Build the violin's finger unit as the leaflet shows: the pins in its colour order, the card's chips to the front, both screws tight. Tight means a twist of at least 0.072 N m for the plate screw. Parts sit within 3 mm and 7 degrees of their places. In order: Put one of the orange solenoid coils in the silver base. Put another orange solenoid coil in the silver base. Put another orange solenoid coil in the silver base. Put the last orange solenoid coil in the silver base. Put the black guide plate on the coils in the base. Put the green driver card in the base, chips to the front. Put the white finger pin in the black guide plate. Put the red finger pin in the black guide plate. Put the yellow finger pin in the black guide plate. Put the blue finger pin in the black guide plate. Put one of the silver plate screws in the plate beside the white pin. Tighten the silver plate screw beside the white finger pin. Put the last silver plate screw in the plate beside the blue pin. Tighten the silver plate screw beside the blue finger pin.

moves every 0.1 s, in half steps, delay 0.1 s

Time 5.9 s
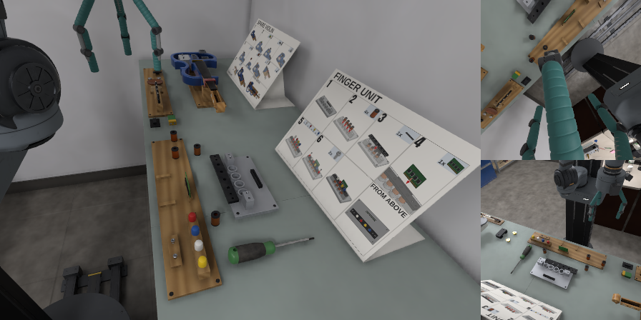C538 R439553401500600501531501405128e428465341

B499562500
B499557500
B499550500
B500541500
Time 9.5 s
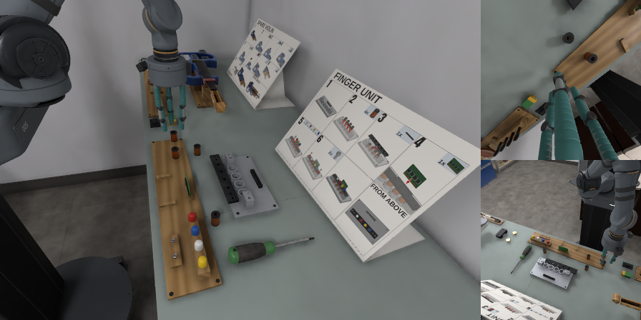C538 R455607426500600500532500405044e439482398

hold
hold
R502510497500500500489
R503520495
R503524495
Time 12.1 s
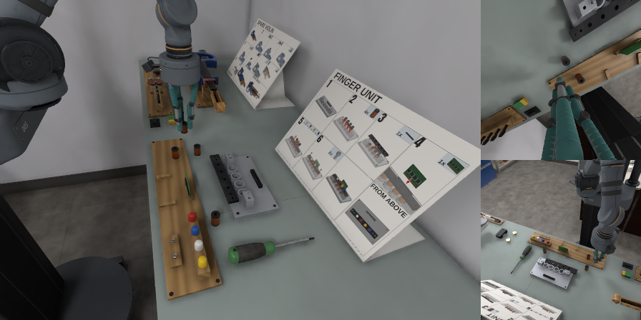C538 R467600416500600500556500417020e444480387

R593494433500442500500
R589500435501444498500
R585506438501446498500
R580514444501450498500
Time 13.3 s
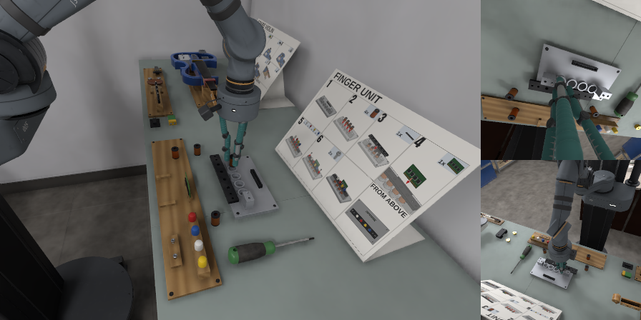C538 R504609390500600500598500481020e465493371

R500500500
hold
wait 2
R501502498
R503508499
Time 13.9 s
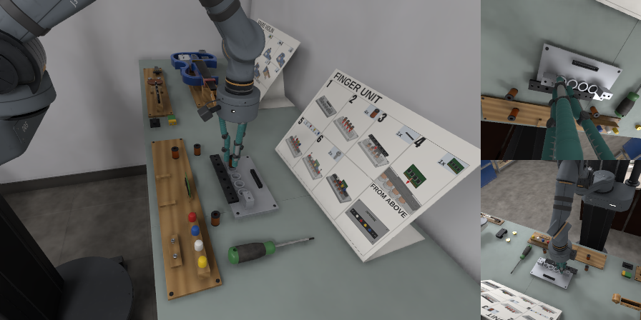C538 R503609390500600500598500481020e465493371

R503516499502500501500
R500522500
R501520498
R500516500
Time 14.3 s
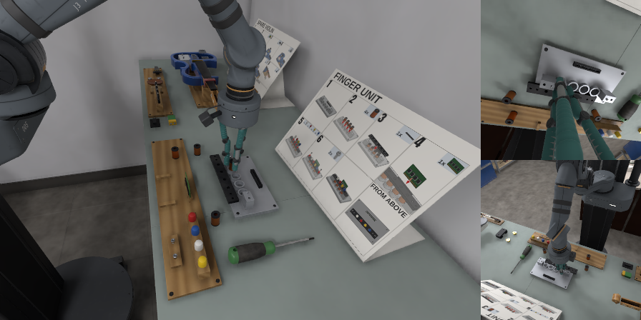C538 R504613389500600500598500481020e467495371

hold
hold
hold
R500500500500502500510
R500500500500500500506
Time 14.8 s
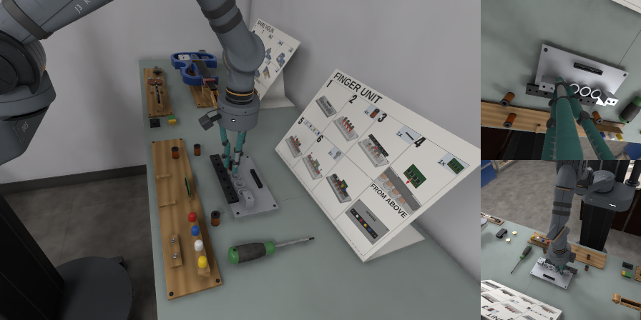C538 R504614389500600500598500481020e468496372

hold
hold
R500494500
R500486500
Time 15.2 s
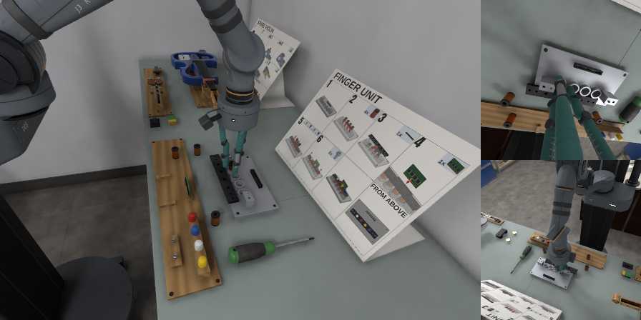C538 R504614389500600500598500481026e468496372

R496470503
R492452507
R480450516500500500518
R463462530
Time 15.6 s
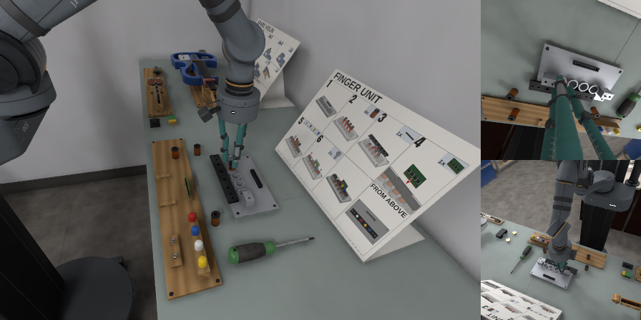C538 R503608390500600501598500481026e465492371

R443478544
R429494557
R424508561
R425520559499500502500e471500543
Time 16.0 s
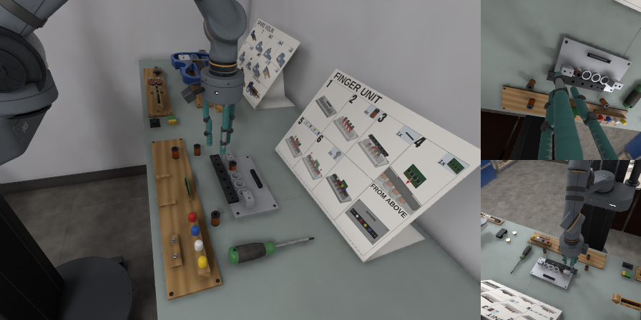C538 R492602399501600501598500480044e457485376

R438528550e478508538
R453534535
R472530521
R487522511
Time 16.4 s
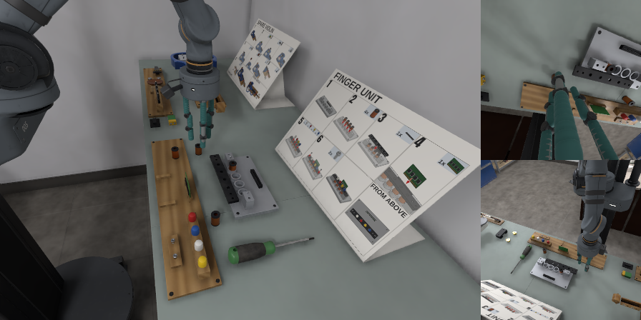C538 R478608410500600500598500480044e452486385

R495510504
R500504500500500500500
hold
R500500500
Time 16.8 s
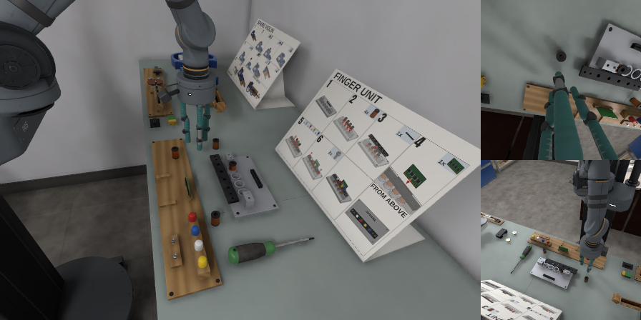C538 R476611411500600500598500480044e452488387

hold
hold
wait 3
R490490494
R476480486
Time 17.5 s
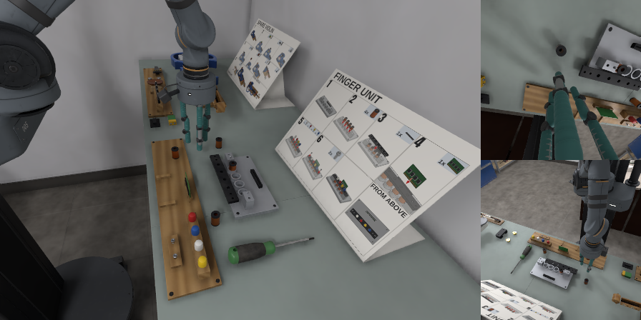C538 R476611411500600500598500480044e452488387

R455478474
R441484467
R444494469
R455504474
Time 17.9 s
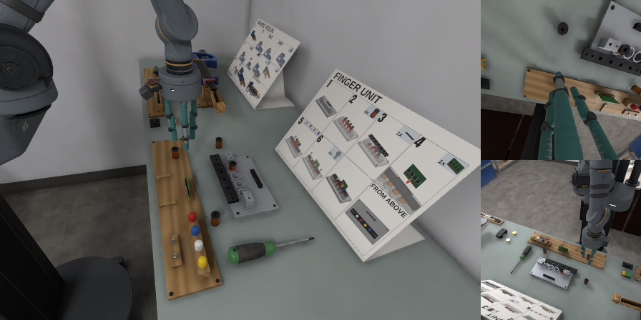C538 R466607405501600500598500480044e446482383

R475512484
R490512494
R498508499
hold
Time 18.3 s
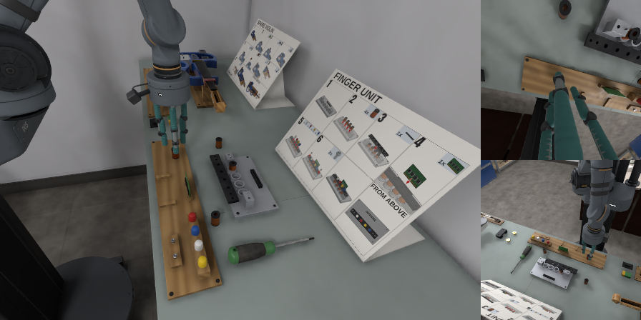C538 R461609403500600500598500480044e444481382

hold
hold
hold
R499504502500500500489
R498510503
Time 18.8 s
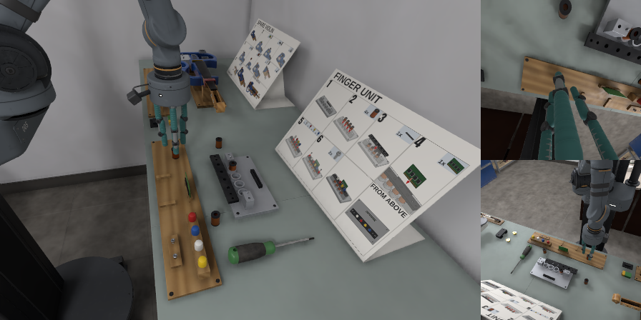C538 R461609403500600500598500480044e444482382

R498520503
R499526502
R500522500
R500514500500500500479
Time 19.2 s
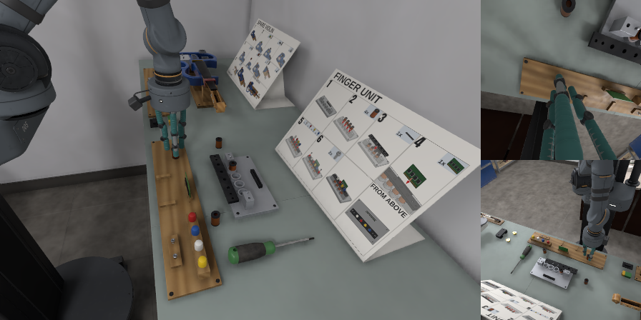C538 R460614403500600500598500480033e446484385

R500506500
R500502500
hold
hold
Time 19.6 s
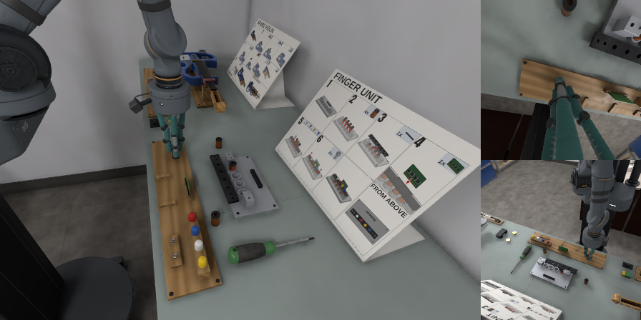C538 R461615403500600500598500480020e447486386

hold
R501498498
R504488497500500500490
R510474494
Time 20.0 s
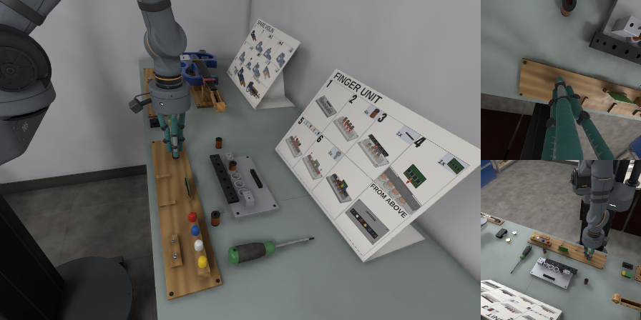C538 R461614403500600500598500480019e447486386

R528454486
R549438477
R578442464
R599456455
